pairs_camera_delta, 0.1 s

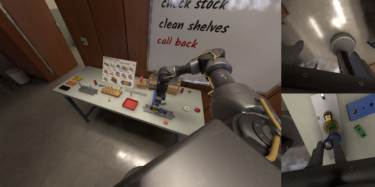R 144 87 780, 0 69 72, 37 -67 64, 22. L -574 135 263, 0 70 72, 88 -34 33, 110. Base. Head -28 46. Camera 752, 0 -70 -72

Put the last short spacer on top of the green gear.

R: position x=+3 y=+0 z=+2 rotation rx=+0.0 ry=-0.2 rz=-0.2 grip=-9 | L: position x=+1 y=+0 z=-1 | base forward=+0 left=+0 turn_left=+0.0
